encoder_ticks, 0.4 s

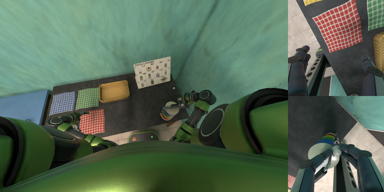R joints 41 -14 128 43 -108 106, 335 -347 291, 0 0 -100, -66 -76 0, 19, tips 0 -18 146, 12 17 147, -12 17 147. L joints 61 -10 114 40 -95 105, 298 471 229, 0 0 -100, 94 -35 0, 126, tips 0 75 145, 12 -74 147, -12 -74 147. Torso joints 843. Base. Camera 93 -6 1027, 43 -5 -90, -11 -99 0
2515,1888,3502,2534,822,3250,19,0,-18,146,12,17,147,-12,17,147,2746,1933,3341,2501,967,3244,126,0,75,145,12,-74,147,-12,-74,147,843,0,0,2048

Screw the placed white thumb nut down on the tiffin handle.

2515,1888,3502,2534,821,3251,0,0,-5,142,12,6,145,-12,8,145,2746,1933,3341,2501,967,3244,126,0,75,145,12,-74,147,-12,-74,147,843,0,0,2048
